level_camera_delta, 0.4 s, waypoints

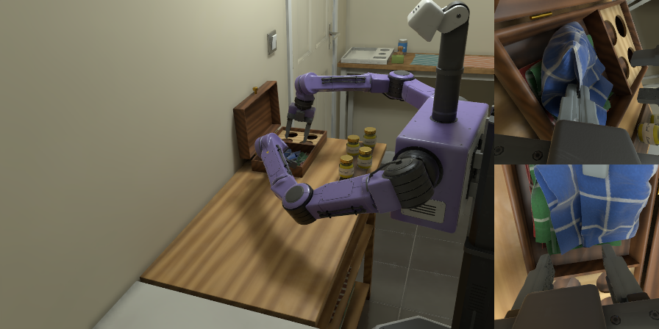R 140 744 1699, -22 98 0, -94 -21 26, 60. L 65 782 1617, 18 56 81, 76 -60 25, 2. Base. Camera 1642, -3 45 89, 100 7 0

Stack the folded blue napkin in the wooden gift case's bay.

R500500500500500500500 L509489496508501486503 B500500500
